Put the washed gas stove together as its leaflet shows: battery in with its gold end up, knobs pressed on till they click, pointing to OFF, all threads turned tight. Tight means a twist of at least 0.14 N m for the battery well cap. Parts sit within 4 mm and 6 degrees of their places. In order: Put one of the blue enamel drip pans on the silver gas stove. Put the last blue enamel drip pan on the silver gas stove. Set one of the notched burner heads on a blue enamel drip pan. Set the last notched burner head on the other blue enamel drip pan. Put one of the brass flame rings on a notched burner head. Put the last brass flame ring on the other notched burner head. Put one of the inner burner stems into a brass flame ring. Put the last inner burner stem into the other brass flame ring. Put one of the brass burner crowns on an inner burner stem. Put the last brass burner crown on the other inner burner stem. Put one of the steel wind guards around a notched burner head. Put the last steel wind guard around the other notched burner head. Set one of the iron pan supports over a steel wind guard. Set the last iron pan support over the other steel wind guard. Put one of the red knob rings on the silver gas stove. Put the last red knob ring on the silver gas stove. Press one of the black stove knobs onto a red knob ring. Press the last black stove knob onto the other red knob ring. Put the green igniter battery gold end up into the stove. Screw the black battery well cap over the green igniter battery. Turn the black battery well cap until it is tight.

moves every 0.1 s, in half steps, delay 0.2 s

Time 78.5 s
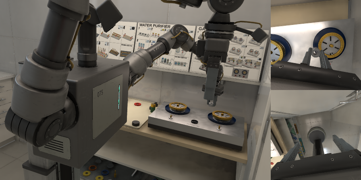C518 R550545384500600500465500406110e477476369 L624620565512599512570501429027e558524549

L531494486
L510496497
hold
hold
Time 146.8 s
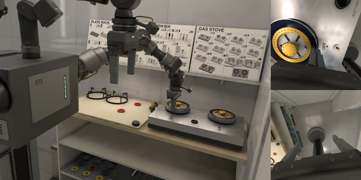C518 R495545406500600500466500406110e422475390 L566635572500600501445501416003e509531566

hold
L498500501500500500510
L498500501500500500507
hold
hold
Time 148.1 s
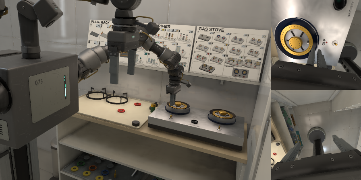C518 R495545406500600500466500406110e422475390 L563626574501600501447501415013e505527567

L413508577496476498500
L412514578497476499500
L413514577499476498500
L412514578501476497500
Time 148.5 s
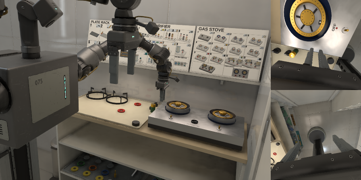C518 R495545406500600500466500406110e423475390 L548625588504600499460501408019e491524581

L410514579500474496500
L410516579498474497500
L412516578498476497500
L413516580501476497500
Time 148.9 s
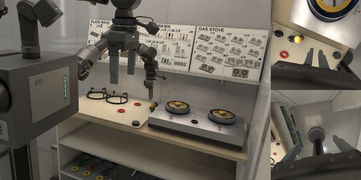C518 R495545406500600500466500406110e423475390 L531628603506600499476501403019e474526594

L412514578501476497500
L413514580501474497500
L413512580500476496500
L411514581500476496500
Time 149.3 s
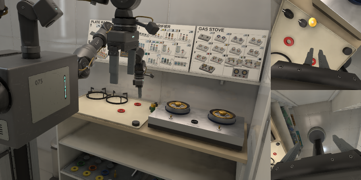C518 R495545406500600500466500406110e423475390 L514632618509600500492500400019e459526600

L411516581500476496500
L413522580501474497500
L413528577501476497500
L415532576502476496500
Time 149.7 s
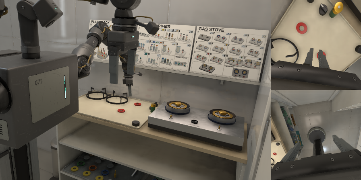C518 R495545406500600500466500406110e423475390 L496635633512599501509500400019e448525603

L415534576502476496500
L416524578502476496500
L413514580502476496500
L414502579502476496500
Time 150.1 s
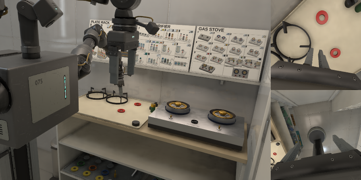C518 R495545406500600500466500406110e423475390 L480641648514599504525500403019e440529605

L418496574502478496500
L438492556501482497500
L459490536501488497500
L481494518
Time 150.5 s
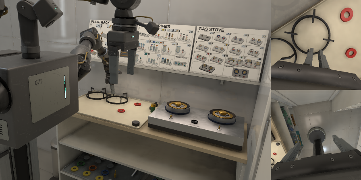C518 R495545406500600500466500406110e422475390 L463642663516599507539500408019e433534607

L492496507
hold
hold
hold
L500508500
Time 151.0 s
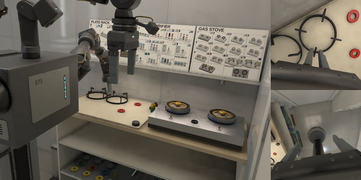C518 R495545406500600500466500406110e422475390 L460641666516598508543500410019e430536607

L502518499
L502532499
L502538499
L500536500
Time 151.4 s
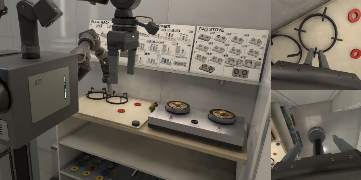C518 R495545406500600500466500406110e422475390 L460643666516598508543500410019e430537608

L500526500
L499512498
hold
hold
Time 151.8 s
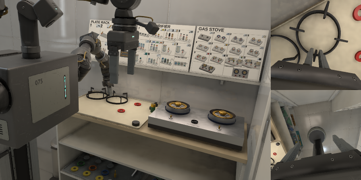C518 R495545406500600500466500406110e422475390 L460649666516598507543500410019e431541609

L500498500500500500482
hold
hold
hold
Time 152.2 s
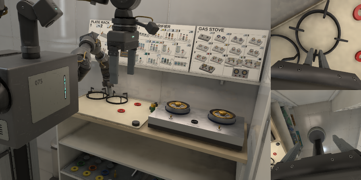C518 R495545406500600500466500406110e422475390 L460649666516598508543500410012e431542609

L500498500
L501486497e493490497
L504470491e491476493
L516458472e488458488
L528454449502502499500e488448484
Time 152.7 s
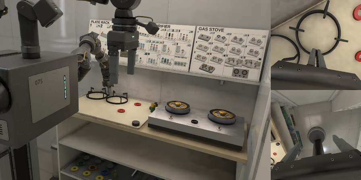C518 R495545406500600500466500406110e422475390 L460649666516598507543500410006e431541609

L544450425
L554450410
L563454402499502498500
L566460400
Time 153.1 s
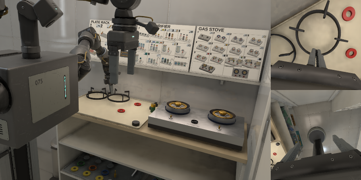C518 R495545406500600500466500406110e422476390 L465641658515599508542501409006e430532606

L568462404499504498500
L572462406
L576460408
L577460410499502498500
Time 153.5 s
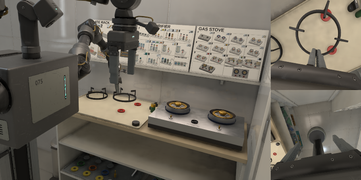C518 R495545406500600500466500406110e422476390 L477633639515599508541501409006e431522602

L579460414
L581462417501504497500
L585462419
L588460422e545498494
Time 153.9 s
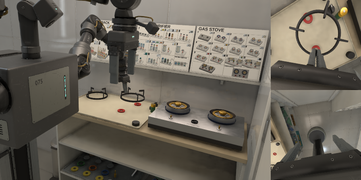C518 R495545406500600500466500406110e422476390 L492626622515599507540501408006e437516599

L591458425499502498500e556502492
L594458428499504498500e561500489
L597460433e569498482
L601462435500504496500e574500479
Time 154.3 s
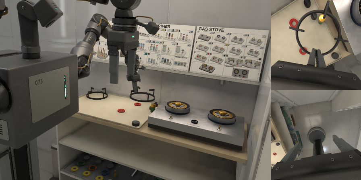C518 R495545406500600500466500406110e422475390 L509619607515599507539501408006e447515597

L603466439e580502474
L607470441e587502467
L608480447501502497500e592506459
L611488452501504497500e596506450
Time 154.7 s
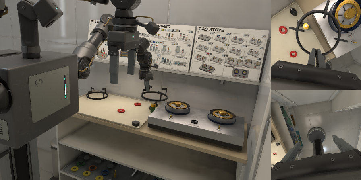C518 R495545406500600500466500406110e422475390 L529612595515599507537500407006e462515593

L613494459e595508441
L607496464e587508439
L584498473500502496500
L556498481
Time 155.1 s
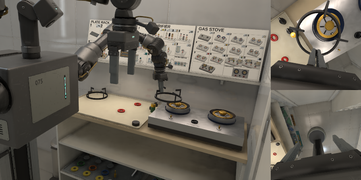C518 R495545406500600500466500406110e422475390 L550611586515599506536501407006e482516583

L527496491
hold
L500494500
hold
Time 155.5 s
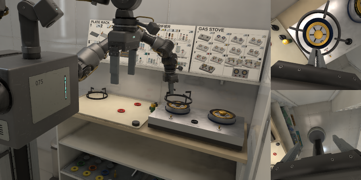C518 R495545406500600500466500406110e422476390 L563611582516599506535500406006e492518576

hold
hold
L500496500
L498494501
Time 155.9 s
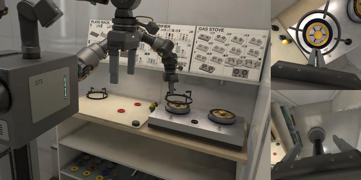C518 R495545406500600500466500406110e422476390 L563611582516599506535500406006e492518576

hold
hold
L499496498
hold
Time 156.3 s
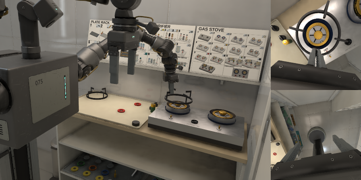C518 R495545406500600500466500406110e422476390 L563611582516599506535500406006e492518576

hold
L499508498502500496500
L500524500
L500548500
L502562499499502498500
L500560500
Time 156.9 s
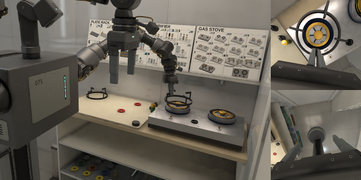C518 R495545406500600500466500406110e422476390 L563616582517598506535500406006e493520577

L500544500
L500526500
L499518498
L497514499
